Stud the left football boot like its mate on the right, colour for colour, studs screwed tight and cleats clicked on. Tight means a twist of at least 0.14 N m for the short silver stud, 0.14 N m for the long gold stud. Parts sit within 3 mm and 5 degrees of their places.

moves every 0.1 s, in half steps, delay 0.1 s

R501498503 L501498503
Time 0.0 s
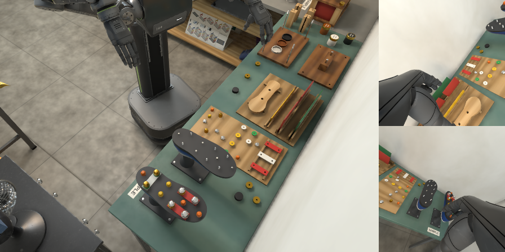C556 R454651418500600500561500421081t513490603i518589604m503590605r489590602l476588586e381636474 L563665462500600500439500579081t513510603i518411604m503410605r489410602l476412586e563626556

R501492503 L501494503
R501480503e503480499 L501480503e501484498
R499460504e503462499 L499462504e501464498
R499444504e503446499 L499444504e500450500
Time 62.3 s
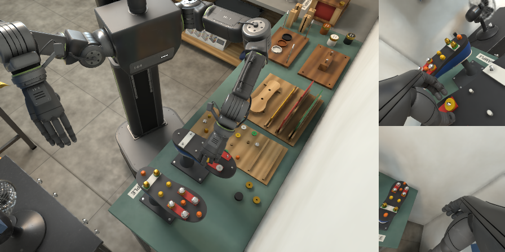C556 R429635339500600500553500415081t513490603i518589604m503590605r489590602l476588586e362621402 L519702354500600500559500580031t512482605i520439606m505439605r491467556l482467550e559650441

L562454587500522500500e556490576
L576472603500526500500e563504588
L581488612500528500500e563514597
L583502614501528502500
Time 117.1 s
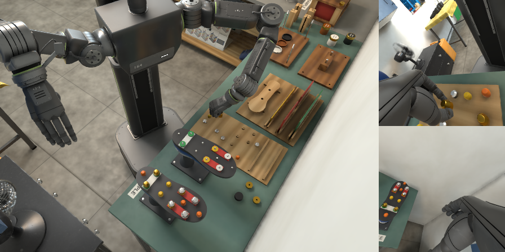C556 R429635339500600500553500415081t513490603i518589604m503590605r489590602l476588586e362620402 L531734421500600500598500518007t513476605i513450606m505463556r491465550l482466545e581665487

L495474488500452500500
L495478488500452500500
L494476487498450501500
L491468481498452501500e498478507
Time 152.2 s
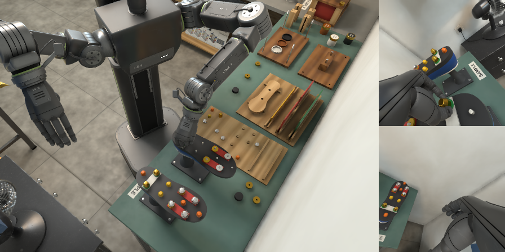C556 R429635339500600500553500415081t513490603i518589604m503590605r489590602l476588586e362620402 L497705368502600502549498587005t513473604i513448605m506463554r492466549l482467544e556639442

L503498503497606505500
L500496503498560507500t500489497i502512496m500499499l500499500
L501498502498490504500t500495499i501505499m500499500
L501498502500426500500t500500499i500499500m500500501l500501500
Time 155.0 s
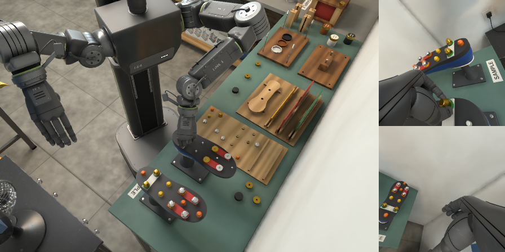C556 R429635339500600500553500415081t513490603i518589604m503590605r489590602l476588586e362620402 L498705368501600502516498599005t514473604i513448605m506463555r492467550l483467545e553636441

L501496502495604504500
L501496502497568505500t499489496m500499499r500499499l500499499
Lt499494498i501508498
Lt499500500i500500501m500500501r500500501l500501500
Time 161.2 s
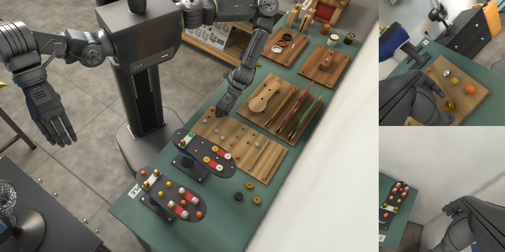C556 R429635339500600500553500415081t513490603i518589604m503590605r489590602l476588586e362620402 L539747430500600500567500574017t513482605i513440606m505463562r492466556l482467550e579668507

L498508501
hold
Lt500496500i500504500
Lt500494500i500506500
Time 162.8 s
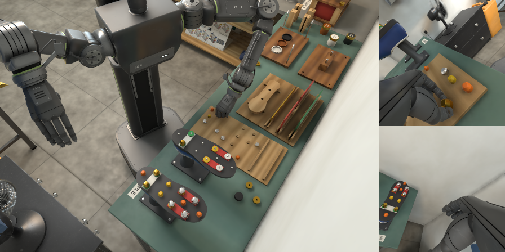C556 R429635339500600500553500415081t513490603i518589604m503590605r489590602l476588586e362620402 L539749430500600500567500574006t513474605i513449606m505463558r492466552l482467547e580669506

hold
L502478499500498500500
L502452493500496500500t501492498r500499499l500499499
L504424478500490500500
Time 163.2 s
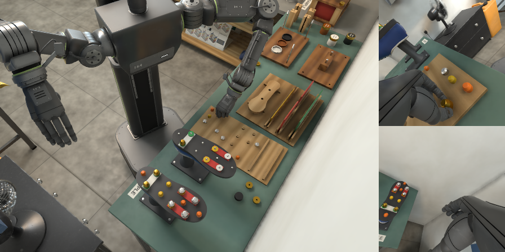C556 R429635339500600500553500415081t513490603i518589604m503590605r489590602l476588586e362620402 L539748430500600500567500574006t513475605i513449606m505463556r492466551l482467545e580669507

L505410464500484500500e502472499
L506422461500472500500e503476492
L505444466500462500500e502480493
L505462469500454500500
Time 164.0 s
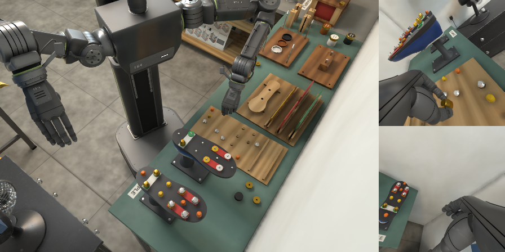C556 R429635339500600500553500415081t513490603i518589604m503590605r489590602l476588586e362620402 L541729420500600500537500593006t513475605i513449606m505463556r492465550l482466545e580663506

L510454444500450500500
L508454448500448500500
L505452451497448500500
L501452452497450500500e499476438
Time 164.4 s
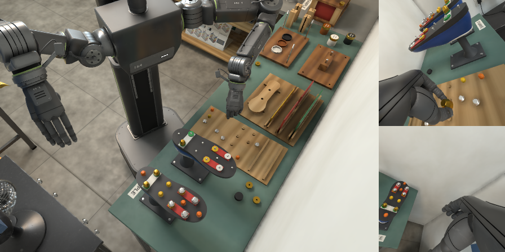C556 R429635339500600500553500415081t513490603i518589604m503590605r489590602l476588586e362620402 L543722411500600501509499600006t513475605i513449606m505463556r492465550l482466545e581661498

L496448450499450498500
L491446450499450498500
L487442451499450498500
L479442452500450500500e482460412
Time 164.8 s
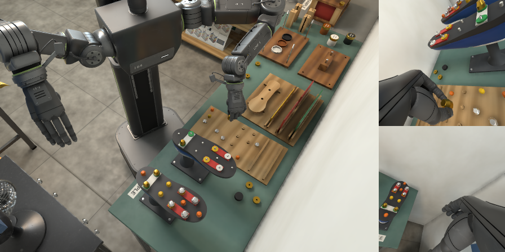C556 R429635339500600500553500415081t513490603i518589604m503590605r489590602l476588586e362620402 L543714402500600500480500598006t513475605i513449606m505463556r492465550l482466545e580657487

L476442454500450500500e474440412
L473444457500450500500e462422411
L472446458499450498500e452410414
L467450462499450498500e441406416
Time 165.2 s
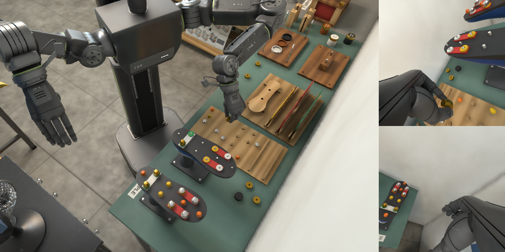C556 R429635339500600500553500415081t513490603i518589604m503590605r489590602l476588586e362620402 L539705394500600501453499588006t513475605i513449606m505463556r492465550l482466545e577648473

L463456463499450498500e429406418
L457464469500450500500e419410422
L452470472500450500500e409414425
L447478475500450500500e400422428
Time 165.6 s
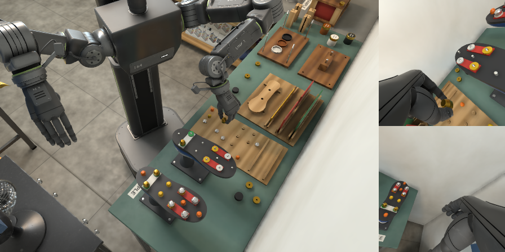C556 R429635339500600500553500415081t513490603i518589604m503590605r489590602l476588586e362620402 L533697387500600500430500571006t513475605i513449606m505463556r492465550l482466545e566633459

L442486479499450498500e392430430
L436494481499450498500e383440432
L433498484499450498500e378450439
L439500487500450500500e380460447
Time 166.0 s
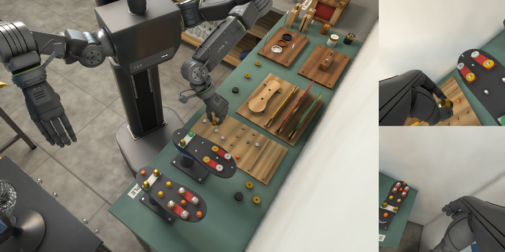C556 R429635339500600500553500415081t513490603i518589604m503590605r489590602l476588586e362620402 L524695383500600500412500548006t513475605i513449606m505463556r492465550l482466545e549620448

L448502489500450500500e394476454
L458502491500452500500e413490461
L462504493500456500500e423498466
L462508493500466500500e431502470
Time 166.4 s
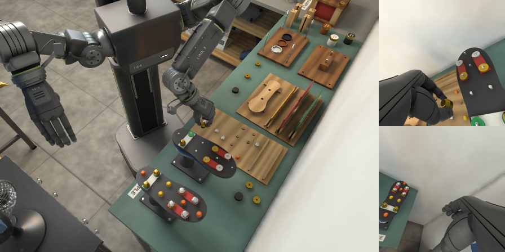C556 R429635339500600500553500415081t513490603i518589604m503590605r489590602l476588586e362620402 L514695381500600500402500521006t513475605i513449606m505463556r492465550l482466545e531615440

L457514493500478500500e438508471
L459524493500488500500
L466530495
L479524497t502492498
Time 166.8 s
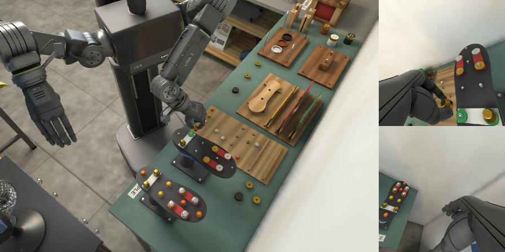C556 R429635339500600500553500415081t513490603i518589604m503590605r489590602l476588586e362620402 L508697379500600501400500505006t513475605i513449606m505463556r492465550l482466545e520616435

L492514499498500501500
hold
hold
hold
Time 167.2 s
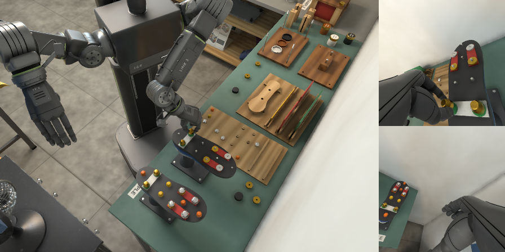C556 R429635339500600500553500415081t513490603i518589604m503590605r489590602l476588586e362620402 L505701378500600500400500504006t514475605i513449606m505463556r492465550l482466545e518618433

hold
hold
hold
L501498504
hold
hold
L501500504
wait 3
L501502504
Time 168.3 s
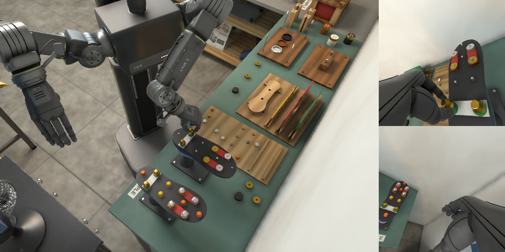C556 R429635339500600500553500415081t513490603i518589604m503590605r489590602l476588586e362620402 L505701378500600500400500504006t514475605i513449606m505463556r492465550l482466545e519618433

L501504507
L501508507e506508495
L501508504e508510493
L501510504e506512492
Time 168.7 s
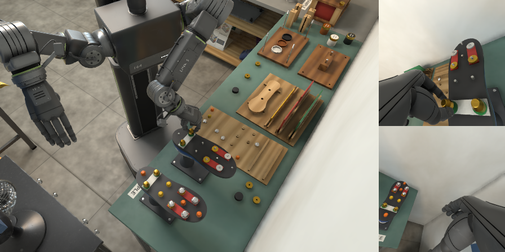C556 R429635339500600500553500415081t513490603i518589604m503590605r489590602l476588586e362620402 L505702379500600500400500504006t514475605i513449606m505463556r492465550l482466545e519618433

L501508502t499492498e503510492
L500506503e500508494
Le500504497
hold
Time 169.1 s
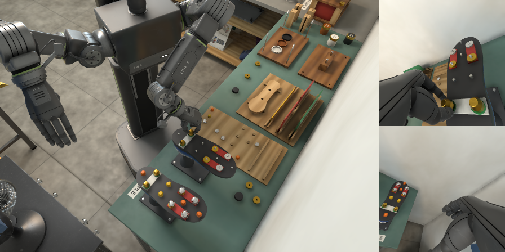C556 R429635339500600500553500415081t513490603i518589604m503590605r489590602l476588586e362620402 L505703379500600500400500504006t513475605i513449606m505463556r492465550l482466545e520620432

hold
L503502503500546500500t500487496i502513495e546510508
L503500503500592500500t501483494i503517493m500499499r500499499e583508523
L503500500500628500500m500500498r500499498l500499499
L501500502498640501500m500500498
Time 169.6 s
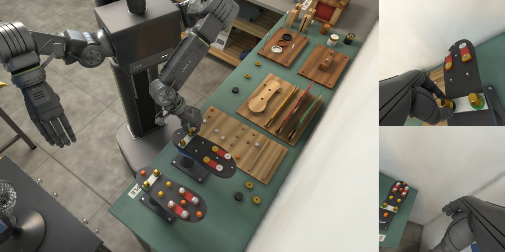C556 R429635339500600500553500415081t513490603i518589604m503590605r489590602l476588586e362620402 L505703379500600501403500524006t514474605i513450606m505463556r492465550l482466545e526620433

L498500501498646501500i502516494m500500498r499499498l500499499e632534558
L498500501498646501500e639556562
L500500500498646501500
L501500502498644501500
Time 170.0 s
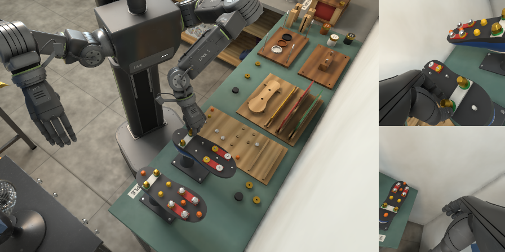C556 R429635339500600500553500415081t513490603i518589604m503590605r489590602l476588586e362620402 L505704378500600501451499587006t513474605i513450606m506463553r491464547l482465543e546624442

L500500503498638501500e571536552
L498500501497628503500
L499498498494622502500e555574521
L499498498495620504500e558628503
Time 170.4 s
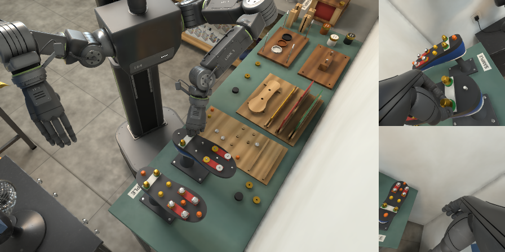C556 R429635339500600500553500415081t513490603i518589604m503590605r489590602l476588586e362620402 L505704378501600503527497596005t513474604i513449606m506463553r491464547l482465543e559630451

L500498500495612504500
L501498502497580505500
L500500503498536504500t500488497i502512496
L500500503498474501500t499497499i500504499
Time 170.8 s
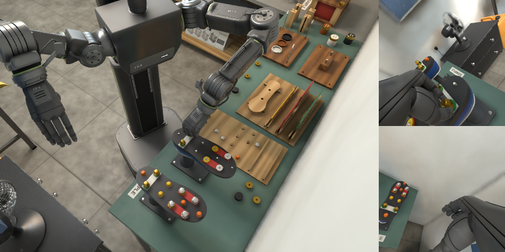C556 R429635339500600500553500415081t513490603i518589604m503590605r489590602l476588586e362620402 L505703378501600500578499563006t514475605i513450606m506463553r491464547l482465543e567648451

L500500506500424500500t499500500i500499500
L501500507500392500500t499501500i500498500
L501500507500380500500t500502500i500498500e469430495
L500498506498372501500t501503500i500499500
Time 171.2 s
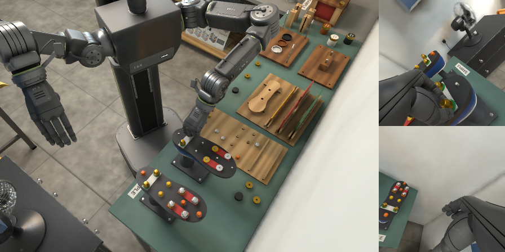C556 R429635339500600500553500415081t513490603i518589604m503590605r489590602l476588586e362620402 L505704378501600501556499583008t513476605i513447606m506463553r491464547l482465543e565642452

L500498500496364501500t500505500i499495499m500500502r500500501l500500501
L502498499494358500500t500502500i500496499r500502503l500501503e431466438
L500496500494356500500m500501506r501503504l501502504e396442429
L498496501497356497500i500499500m500500505r500501504l500501503e356414432
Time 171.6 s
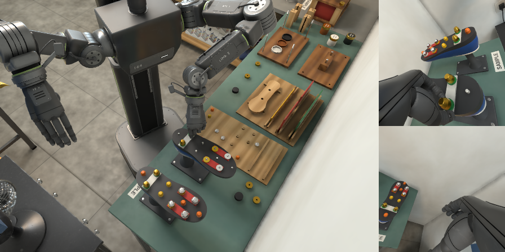C556 R429635339500600500553500415081t513490603i518589604m503590605r489590602l476588586e362620402 L505704379500600502485498599015t513480605i512442605m506463555r491465549l481465544e558635446

L500496503497354497500i500501500m500500505r500500503e334412440
L501496502499352496500t499494500i500506500m500500504r500500504l501501503
L503496503499352496500i501511500l501501503e360474449
L501496504499378498500t499494500i500506500e382486462
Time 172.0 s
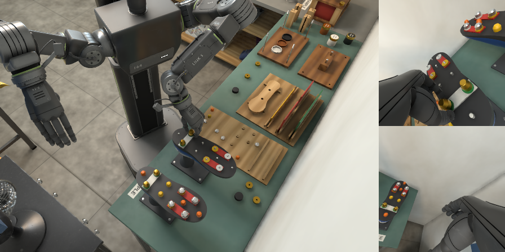C556 R429635339500600500553500415081t513490603i518589604m503590605r489590602l476588586e362620402 L505704378499600500417499556013t513478605i513443606m506463561r492466553l482466548e535622436

L498498504499424498500t500498500i500504500
L497498503500490500500t502492498i501505498m500500499l500500499e483498496
L498500504501556502500t503487496i502511496m500500497r500500498l500500498e553510512
L500498503501606502500t503484495i503515494
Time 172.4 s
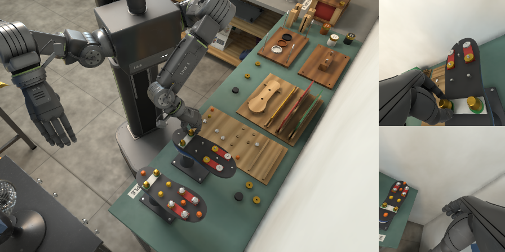C556 R429635339500600500553500415081t513490603i518589604m503590605r489590602l476588586e362620402 L505704378500600500400500509007t512475605i513448606m506463562r492466555l482467550e521620432

L500498503500632500500t501485495m500500497r500500497l501500498
L500498503498642501500t500484495i502515494m500500497l501499498e614512555
L497498503498644501500r500500498e629534560
L498498504498646501500i502515495m500500497r500500498l500500498
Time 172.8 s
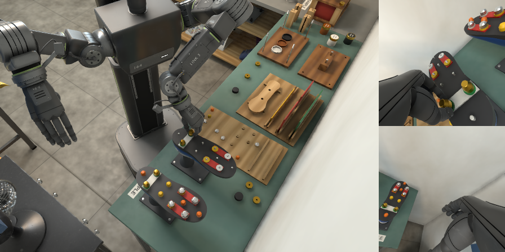C556 R429635339500600500553500415081t513490603i518589604m503590605r489590602l476588586e362620402 L505704378500600501427500568005t513474605i514449605m506463558r492466552l482467547e536621438

L500498506498646501500
L500498506498640501500t502484495m500500497r500500498l500500498e579530558
L501498504498630501500
L501498502497620503500t502486495m500499498r500500498l500499498e555552529
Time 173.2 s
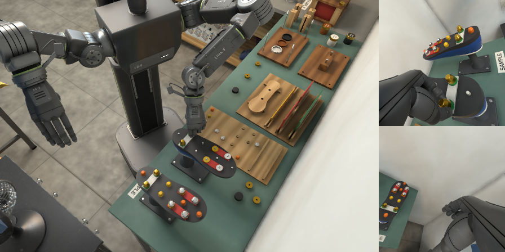C556 R429635339500600500553500415081t513490603i518589604m503590605r489590602l476588586e362620402 L505704378500600502500498600005t512473604i513448606m506463555r492466550l482467545e555627448

L500498500497616503500e566606515
L500498500495616504500
L501498502498600504500i503516494r500499499l500499499
L501498502498566504500
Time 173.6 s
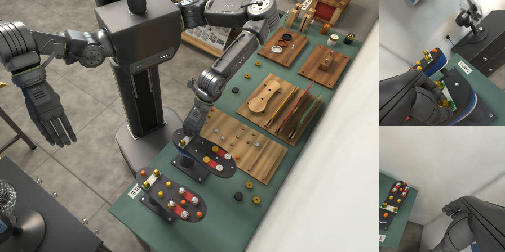C556 R429635339500600500553500415081t513490603i518589604m503590605r489590602l476588586e362620402 L505704378502600501563498578006t513474605i513449606m506462553r492467548l482466543e564640451

L500498503498512501500t500492498i501508497
L500498503498452501500t499500500i499500500r500501501l500501501
L501498504499410498500t499501500i499499500
L501498504500390500500t500501500i500498500e474422504
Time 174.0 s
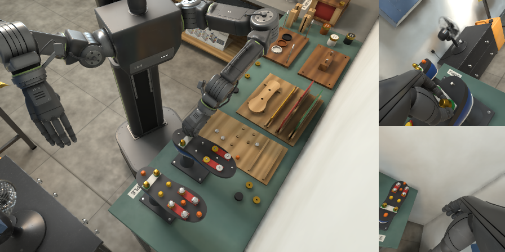C556 R429635339500600500553500415081t513490603i518589604m503590605r489590602l476588586e362620402 L505704378500600500575499566007t513475605i513449606m506462553r492466548l482465543e566646451

L501498504498384501500t501502500i500498500
L501498502498376501500t501503500i500498500
L502496499496366501500t500504500i500496500m500501503r500500502l500500501
L500496500494358500500t500502500i500496499m500501506r500499504e424466436
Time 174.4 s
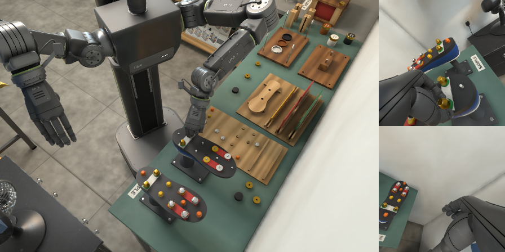C556 R429635339500600500553500415081t513490603i518589604m503590605r489590602l476588586e362620402 L505704379501600502520498598011t513477605i513444606m506462553r492467549l482466544e561635450

L498494501496354498500i500498500m500501506l501501504e397450430
L498496501497354497500m499500505r500500502e359426432
L500496503497354497500t500497500i500501500m499500504r500500504l501501505e344430439
L501496502499354496500t500494500i500507500l500500503e358460443
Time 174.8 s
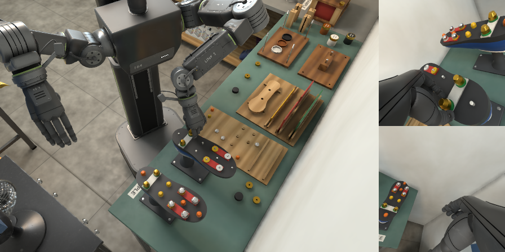C556 R429635339500600500553500415081t513490603i518589604m503590605r489590602l476588586e362620402 L505704378499600501443498582014t513479605i513441606m506464560r492466552l482467547e546628440

L501496504499356496500e360476452
L500496506500386497500t500499500i501507500e386484466
L498496504499432498500t500496499i500504499
L497496503500470500500t501491497i501508497m500500499r500500499l500500499
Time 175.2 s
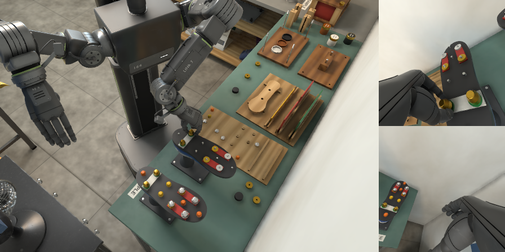C556 R429635339500600500553500415081t513490603i518589604m503590605r489590602l476588586e362620402 L505704378500600500401500517008t512476605i513448606m505464562r492466556l482467550e524621432

Lt502486496i502513495m500500497r500500497l500500498
Lt502485495i503515494l501500498
L500498503m500500497r500500497l501500498
L500498503500514500500m500500497l501500498
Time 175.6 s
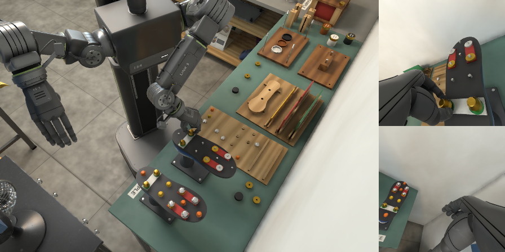C556 R429635339500600500553500415081t513490603i518589604m503590605r489590602l476588586e362620402 L505704378500600500400500504005t512474604i514449605m505463560r492466553l482467549e520621431

L501500504500556500500r499500498l500500498e556510513
L501498502500598500500m500500497r499500498l500500498
L501498502498628501500
L500498503500640503500m500500498r500500498l500500498
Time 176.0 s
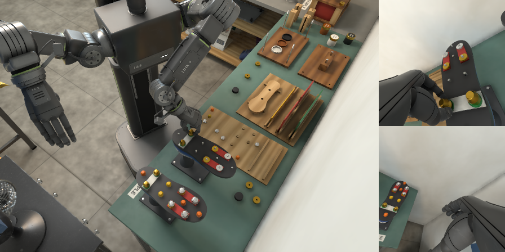C556 R429635339500600500553500415081t513490603i518589604m503590605r489590602l476588586e362620402 L505704378501600501404500529005t513474604i514449605m505463557r492466551l482467546e526621433

L498498504500644503500t502485495m500500498r500499498e636538557
L498498504500644500500
L500498503498644501500
L501498504498642501500m500499499r500499499l500499499
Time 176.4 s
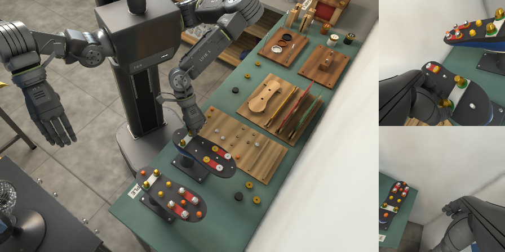C556 R429635339500600500553500415081t513490603i518589604m503590605r489590602l476588586e362620402 L505704378500600501455499589005t512474604i514449605m505463554r492466549l482467544e546624442

L500498506498634501500
L500498503497626503500
L500498500497620503500e558588518
L500496500495618504500t502487496r500499499l500499499e557634501
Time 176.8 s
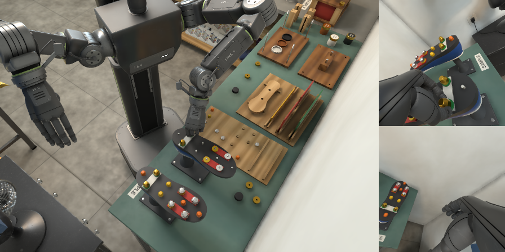C556 R429635339500600500553500415081t513490603i518589604m503590605r489590602l476588586e362620402 L505704379501600502531498595005t512473604i514448605m505462553r492465548l482466543e559631451

L501498502497606505500
L501498502498572504500
L500498503498522504500t501491498i500509497
L500498503500462500500t499499500i500502500
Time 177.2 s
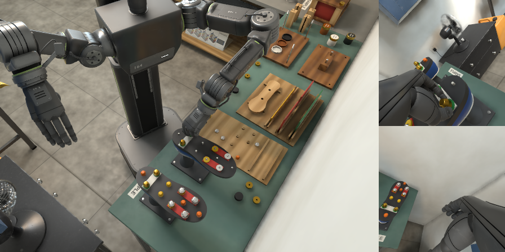C556 R429635339500600500553500415081t513490603i518589604m503590605r489590602l476588586e362620402 L505704378500600500579500562006t514474604i514449605m505462553r492464547l481465543e567649451

L501498504500416500500t499501500i500499500
L501498504499390498500t500501500i501498500
L501498504497382500500t500502500i500498500
L500498503498376501500t500503500i500498500
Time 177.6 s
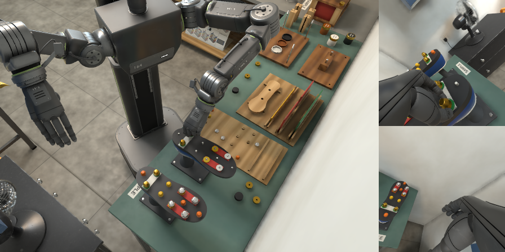C556 R429635339500600500553500415081t513490603i518589604m503590605r489590602l476588586e362620402 L505704378501600501554499584009t512475605i514446605m505462553r492464547l481465543e565641452

L500496500496366501500
L500496500496360501500i500499499e429472437
L500496500496356498500m500500501r500501501l500501501e396448429
L498496501497354497500i499499500m500501504r500500503l501502502e363426431
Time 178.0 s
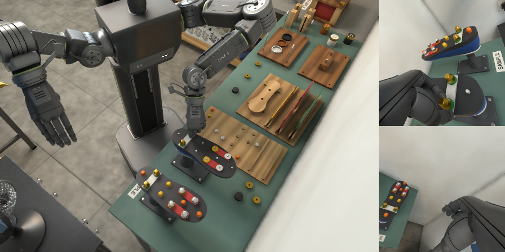C556 R429635339500600500553500415081t513490603i518589604m503590605r489590602l476588586e362620402 L505704379500600502483498599012t512478605i514444605m505462553r492464547l481465543e557634446

L500496503499354496500t500499500i498497501m500501507r500501505l501501504e336418439
L501496504499352496500t500495500i499503501m500501508r500502507l501501507
L501496504497354497500i500508500e357472451
L500496506499382498500t500497500i500507500e385484465
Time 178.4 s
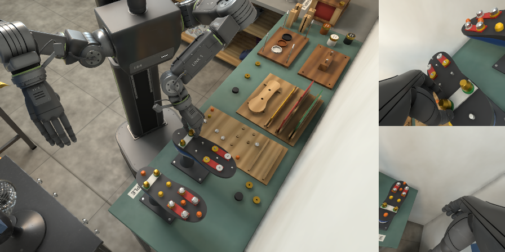C556 R429635339500600500553500415081t513490603i518589604m503590605r489590602l476588586e362620402 L505704378500600501416499554011t512477605i513442606m505464560r492466552l482467547e535623435

L498496504499428498500i500504499
L498498501500496500500t502493498i501505498m500500499l500500499e489500496
L500500503501562502500t502487496i502511496m500500497r500500498l500500498e557510514
L500500503501610502500t502485495i502515494
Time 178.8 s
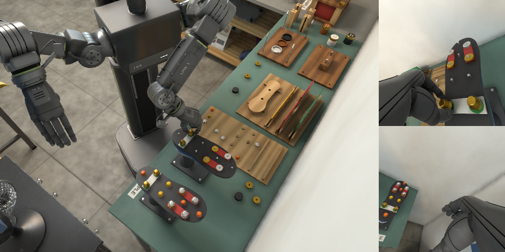C556 R429635339500600500553500415081t513490603i518589604m503590605r489590602l476588586e362620402 L505704378500600500400500509007t512475605i513448605m505464562r492467555l482467550e521621431

L500498503500634500500m500500497r500500497l501500498
L500498503500642500500t501485495m500500497l501500498e617514555
L498498504500646500500i502513495r500500498e630534562
L498498504498646501500m500500497r500500498l500500498
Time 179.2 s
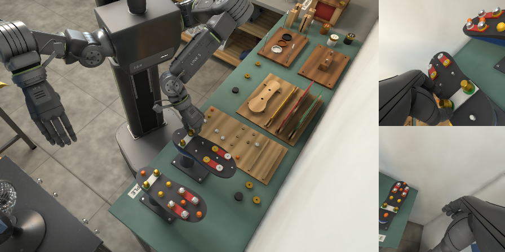C556 R429635339500600500553500415081t513490603i518589604m503590605r489590602l476588586e362620402 L505704378500600501428500569005t513474604i513449605m505463558r492467552l483467547e537621438

L500498506498646501500e606538567
L500498506498640501500m500500497r500500498l500500498
L501498504498628501500
L500498503497620503500t500487496m500499498r500499498l500499498e556558528
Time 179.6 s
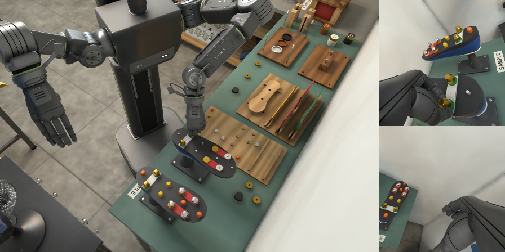C556 R429635339500600500553500415081t513490603i518589604m503590605r489590602l476588586e362620402 L505704378501600502502498600005t513473604i513448605m505463555r492467550l482467545e555627448

L500496500497616503500e566610515
L500496500497618505500
L501498502498596507500
L501498502497562505500t501487496m500500499
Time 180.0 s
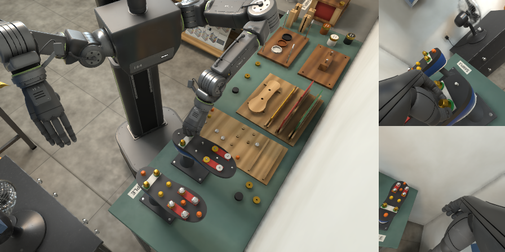C556 R429635339500600500553500415081t513490603i518589604m503590605r489590602l476588586e362620402 L505704378502600501564498577005t512473604i513448605m505462553r492466548l482466544e565641451

L501498502498504501500t500494498i501507498
L500498503499448498500t499500500i500499500m500500501e487440509
L500498503499408498500t499501500m500500501
L501498504500392500500t500501500i500498500e464408502
